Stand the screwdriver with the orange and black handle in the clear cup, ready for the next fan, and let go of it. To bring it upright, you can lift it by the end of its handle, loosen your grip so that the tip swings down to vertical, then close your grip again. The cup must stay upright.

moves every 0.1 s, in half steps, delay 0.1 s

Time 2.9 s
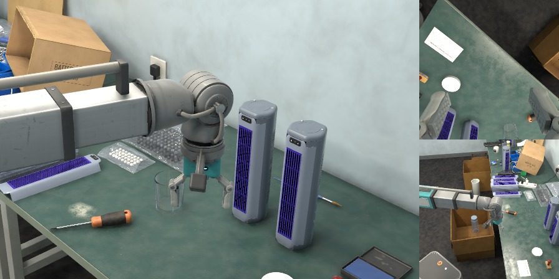C528 R500650474500600500400500500070e478602462

hold
R501500517498492496500
R500500544494482492500
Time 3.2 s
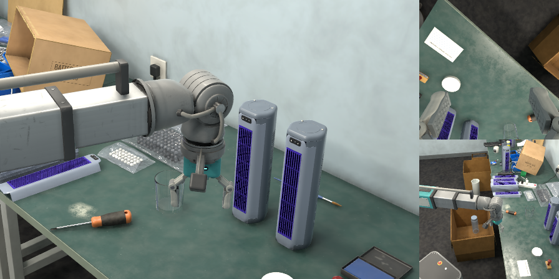C528 R500650474500600500400500500070e478602462

R498498573490470487500
R496496594487460482500
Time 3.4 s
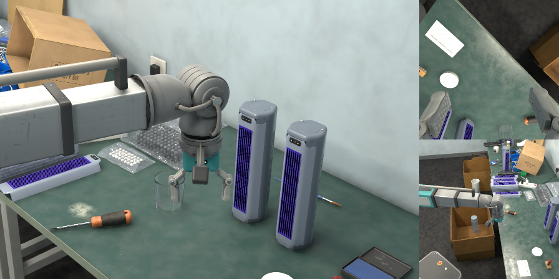C528 R500650480504600498400504491070e477602466

R494494604486456480500
R489492606486454480500
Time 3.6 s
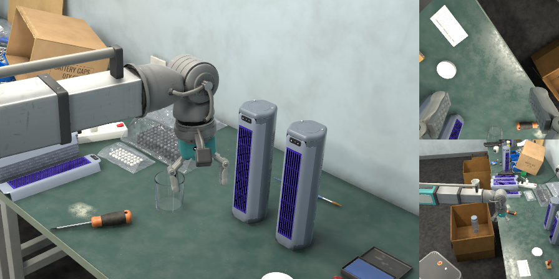C528 R499650491512599494404510475070e474602476

R486492605487456482500
R482490605487456482500
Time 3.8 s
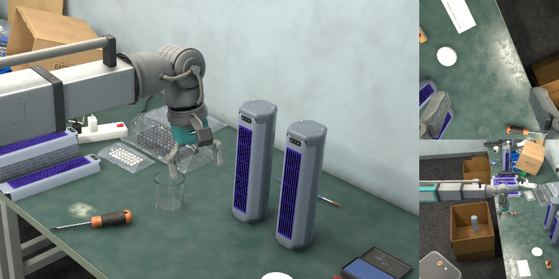C528 R498649502521597492410516458070e470602487

R477488605487458482500
R473488605487458482500
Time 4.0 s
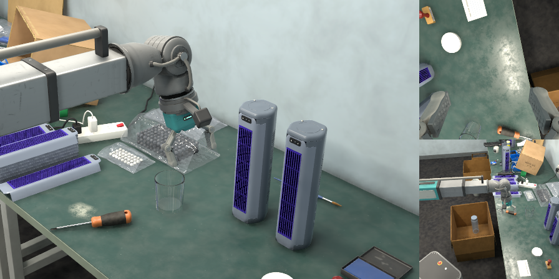C528 R495648514529595491419519444070e465602498

R470486604487460482500
R467486601487460482500
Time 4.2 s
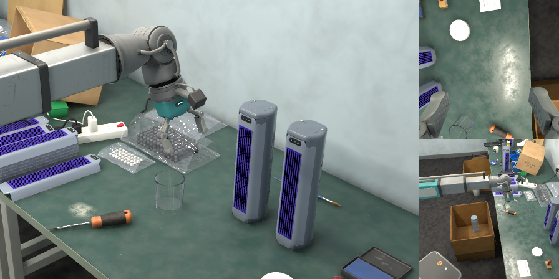C528 R492647525537593491430521431070e460602508

R463486598488462483500
R459484598488462483500
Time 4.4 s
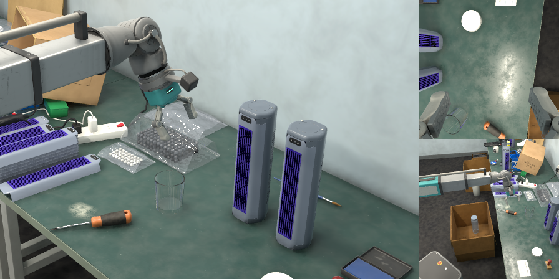C528 R488645535544590493443522421070e453602517

R456484597487462482500
R453482596487462482500
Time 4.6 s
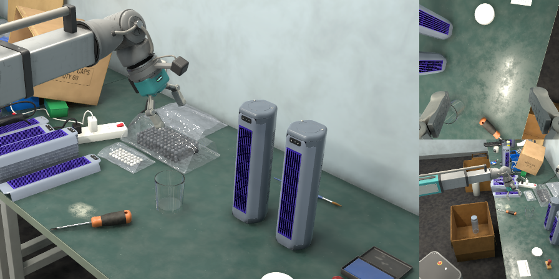C528 R485644543549587495452521415070e447602525

R450482593488464483500
R445482593488466483500
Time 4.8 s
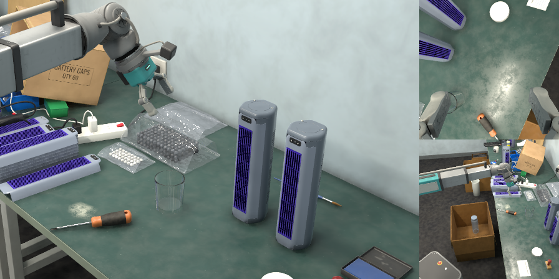C528 R478642556557582499470519407070e440602533

R442482590488466483500
R441482588488466483500
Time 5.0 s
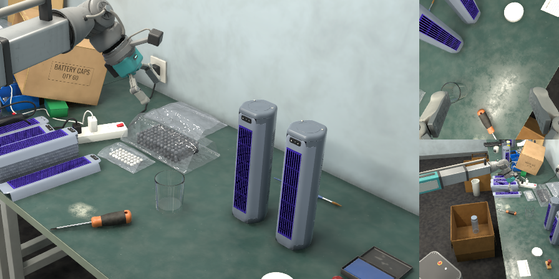C528 R474641563560580502480517404070e433602541

R438480585490466483500
R434480582490468483500
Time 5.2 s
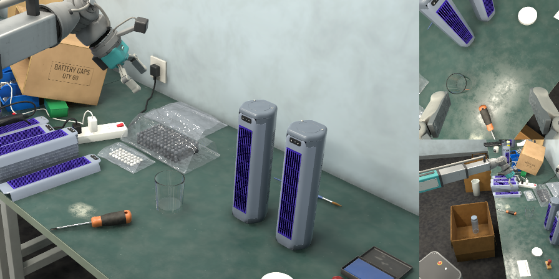C528 R465638575566575507496513401070e425602547

R431480580487468482500
R431480580489470481500
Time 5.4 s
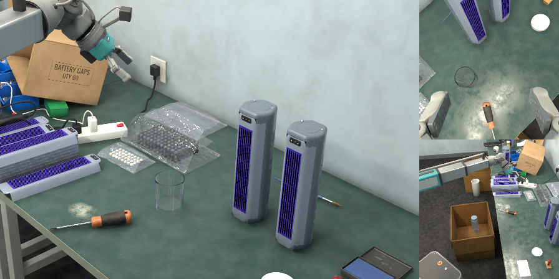C528 R460637582569572511506510401070e417602553

R438482567491474484500
R451488551493480490500
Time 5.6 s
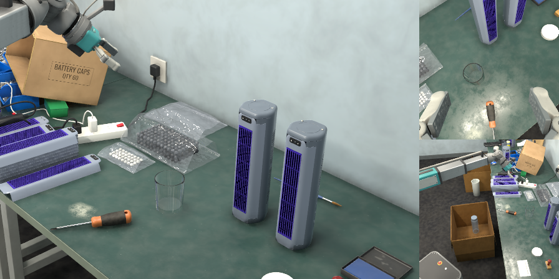C528 R450634592573566517520503402070e409602559

R469492529497488493500
R488496512
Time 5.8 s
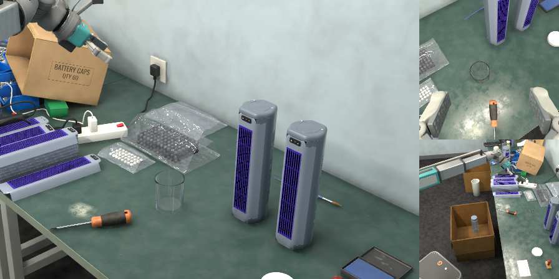C528 R445633597574564521527500404070e404602562

R498498501500498500500
hold
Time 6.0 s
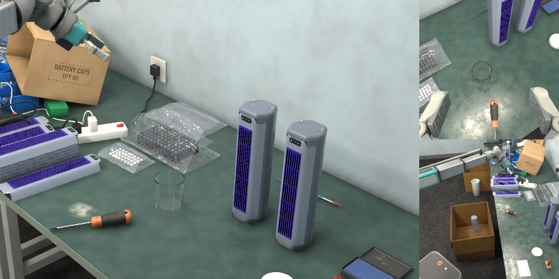C528 R444633598574563521528500404070e402602563

hold
R500502500
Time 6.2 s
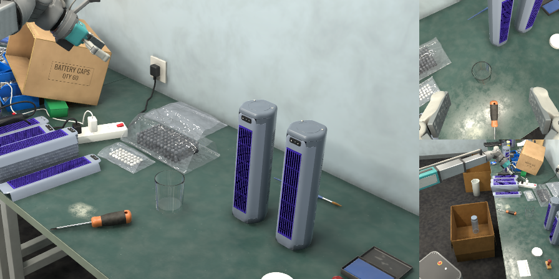C528 R445633597574564521528500404070e402602563

R500510500e500510500
R500522500e500524500
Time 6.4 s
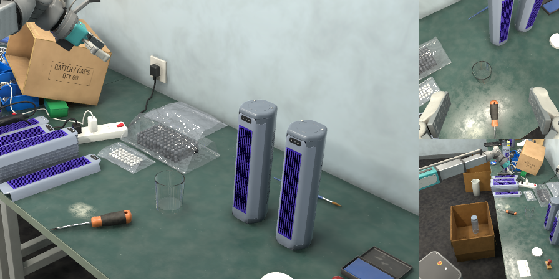C528 R445633597574564521528500404070e402602563

R500534500e500536500
R500542500e500540500
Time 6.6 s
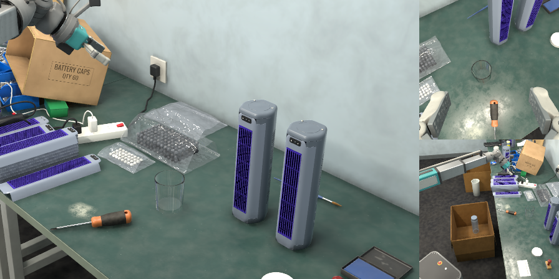C528 R445636597574564521528500404070e402604563

R500550500e503544501
R500556500e503546503
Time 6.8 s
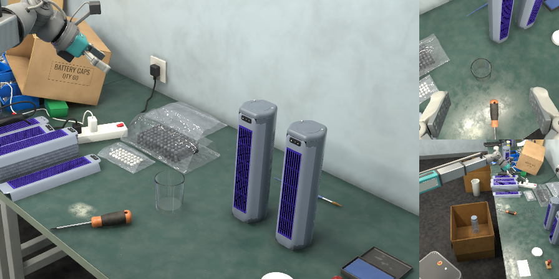C528 R445641597574564521528500404070e402608563

R500554500e503544501
R500554500e503544501
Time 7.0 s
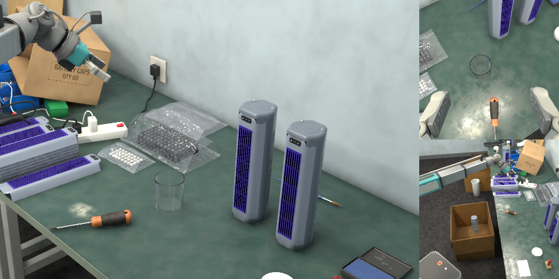C528 R445646597573565521528500404070e402613563

R500552500e500544500
R500552500e500544500
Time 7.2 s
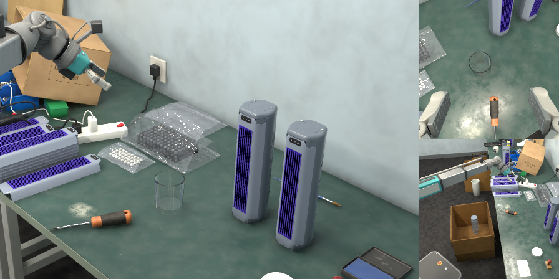C528 R445651597573565521528500404070e403618563

R500552500e500544500
R499550498e500544500
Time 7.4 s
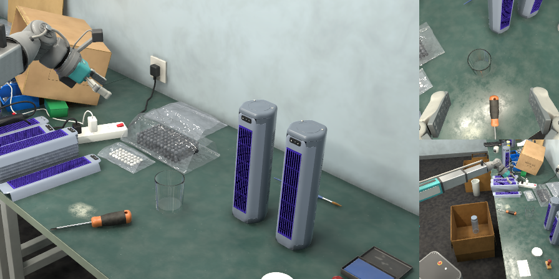C528 R445656597573565521528500404070e403623563

R499550498e500544500
R500552500e500544500
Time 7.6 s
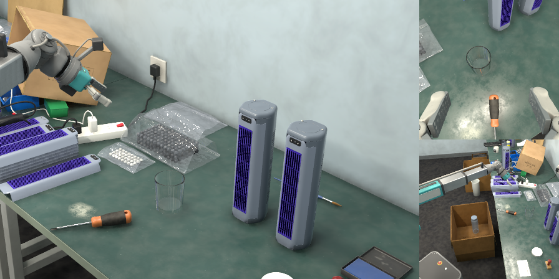C528 R445661597573565521528500404070e403628563

R500554500e501544502
R500550500e500544500
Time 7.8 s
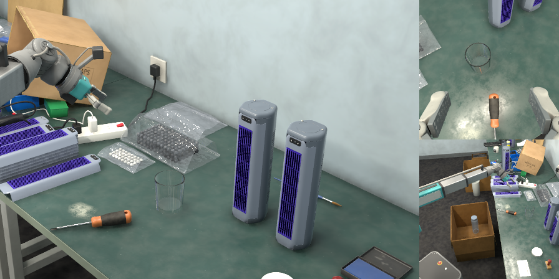C528 R445666597573565521528500404070e403633563

R500550500e500544500
R500552500e500544500
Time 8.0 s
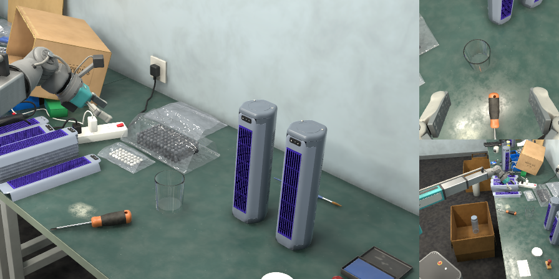C528 R445671597573565521528500404070e403638563

R500552500e500544500
R500548500e500544500
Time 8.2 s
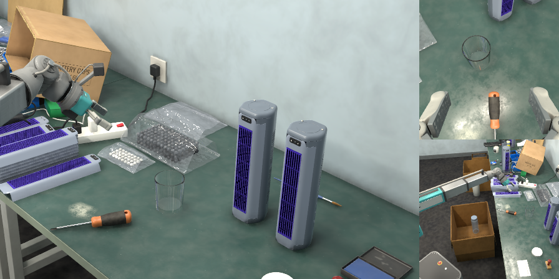C528 R445676597573565521528500404070e403643563

R500542500e497544499
R500534500e497538499
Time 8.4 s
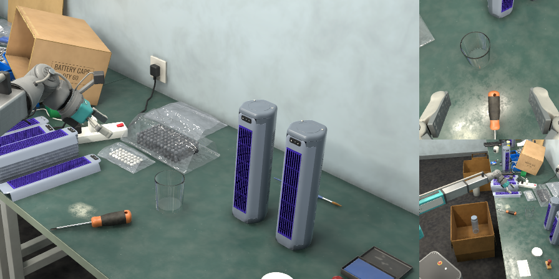C528 R445680597573565521528500404070e403648563

R500520500e497524499
hold
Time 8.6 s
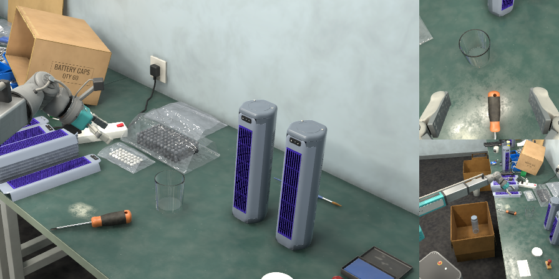C528 R445684597574564521528500404070e402653563

hold
hold
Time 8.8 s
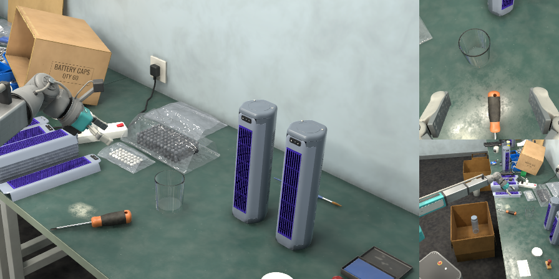C528 R445685597574564521528500404070e402654563

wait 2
R499506498e499508498
R499516498e499518498
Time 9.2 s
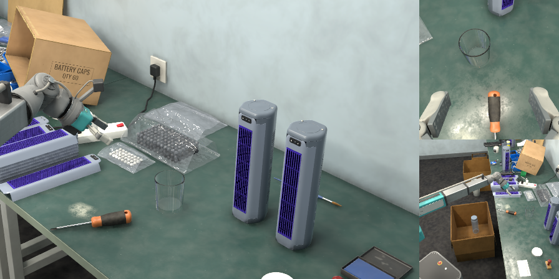C528 R445685597574564521528500404070e402654563

R500528500e500528500
R501538502e501538502
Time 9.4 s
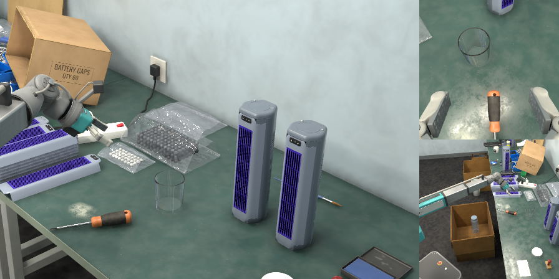C528 R445686597574564521528500404070e402655563

R500548500e503544501
R500554500e503546501
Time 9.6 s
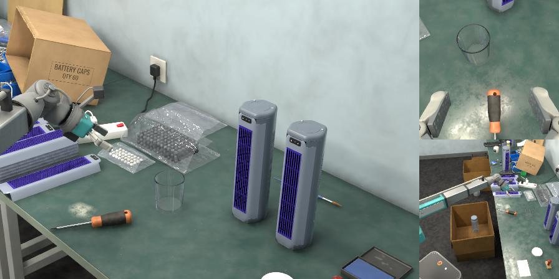C528 R445690597574564521528500404070e402659563

R500556500e503544501
R500556500e503544501
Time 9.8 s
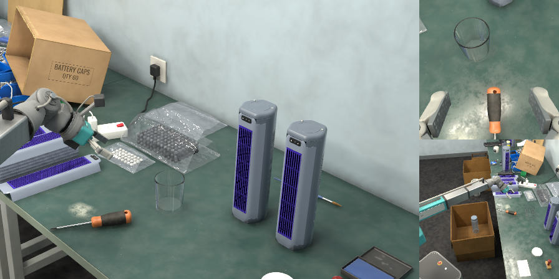C528 R445696597573564521528500404070e402664563

R499552498e500544500
R499552498e500544500
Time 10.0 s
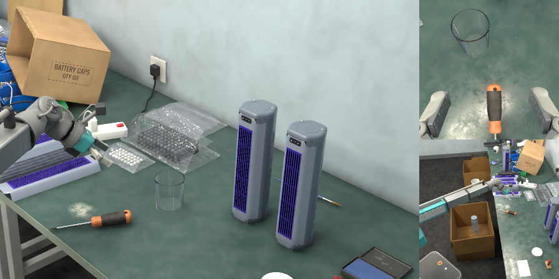C528 R445700598573565521528500404070e403669563

R500552500e500544500
R500550500e501544502
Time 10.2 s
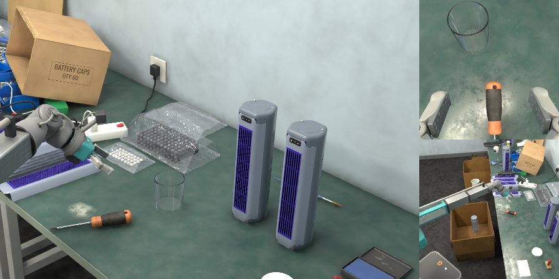C528 R445706597573565521528500404070e403674563

R500550500e500544500
R500552500e500544500
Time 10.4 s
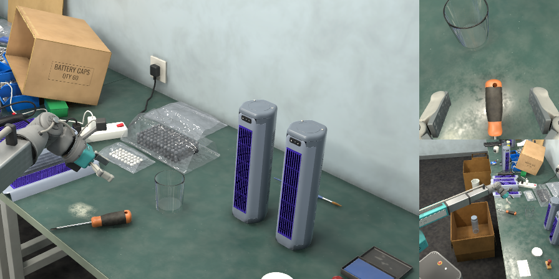C528 R445711597573565521528500404070e403679563

R500552500e501544502
R500552500e500544500
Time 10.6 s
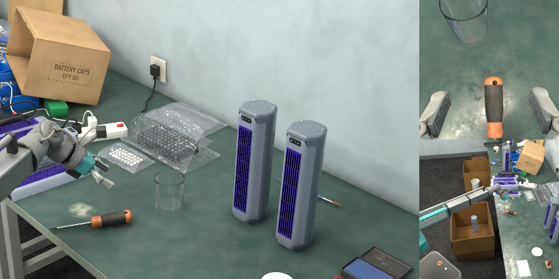C528 R445716597573565521528500404070e403684563

R500550500e500544500
R500552500e500544500
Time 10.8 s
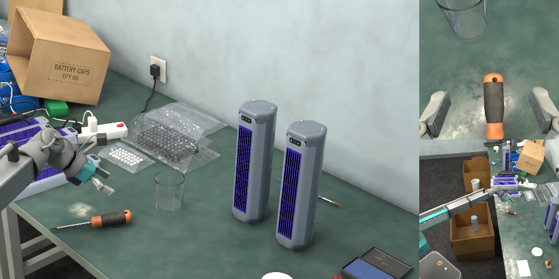C528 R445721597573565521528500404070e403689563

R500550500e500544500
R500550500e500544500
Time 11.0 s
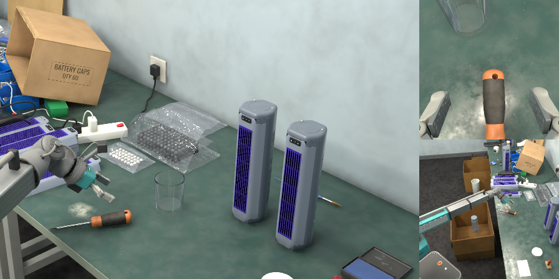C528 R445726597573565521528500404070e403694563

R500546500e497544499
R500538500e495544498
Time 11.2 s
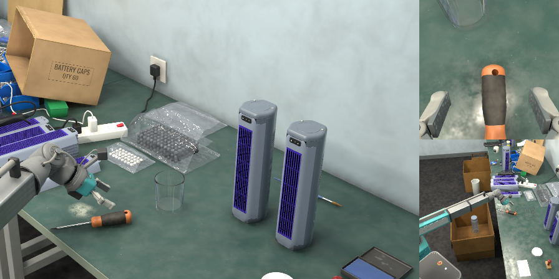C528 R445731597573565521528500404070e403699563

R500526500e497532499
R500512500e497514499
